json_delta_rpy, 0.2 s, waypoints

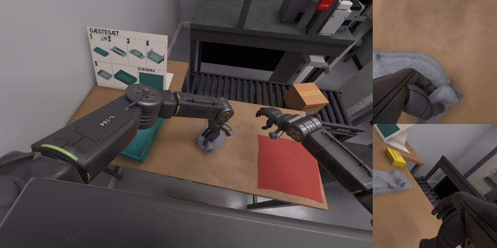R 528 -267 892, 19 7 -98, 91 36 20, 47, tips 13 10 104, 18 69 105, 3 69 106, -11 69 102, -23 71 92. L 416 -37 828, -54 51 -67, -49 46 74, 7, tips 13 -29 105, 18 -48 106, 3 -49 105, -11 -43 102, -23 -44 92. Base. Head 8 59. Camera 121 7 1473, 51 8 -86, 14 -99 0

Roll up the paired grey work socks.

{"right": {"position": {"x": 0.2, "y": 1.0, "z": -0.4}, "grip": 0.59, "thumb": {"thumb_x": 0.0, "thumb_y": -0.5, "thumb_z": 0.1}, "index": {"index_x": -0.2, "index_y": 0.2, "index_z": -0.4}, "middle": {"middle_x": -0.1, "middle_y": -0.7, "middle_z": -0.8}, "ring": {"ring_x": 0.1, "ring_y": -0.4, "ring_z": 0.0}, "little": {"little_x": -0.4, "little_y": -0.2, "little_z": 0.7}}, "left": {"position": {"x": 0.1, "y": -0.9, "z": -1.9}, "rotation": {"roll": 1.3, "pitch": 1.3, "yaw": 0.1}, "grip": 0.00, "thumb": {"thumb_x": 0.1, "thumb_y": -5.1, "thumb_z": -1.2}, "index": {"index_x": -0.2, "index_y": 3.0, "index_z": -1.4}, "middle": {"middle_x": 0.5, "middle_y": 1.4, "middle_z": -1.2}, "ring": {"ring_x": 0.1, "ring_y": 0.4, "ring_z": -0.1}, "little": {"little_x": -0.1, "little_y": -0.9, "little_z": 0.0}}, "base": {"forward": 0.2, "left": -0.8, "turn_left": 0.0}}
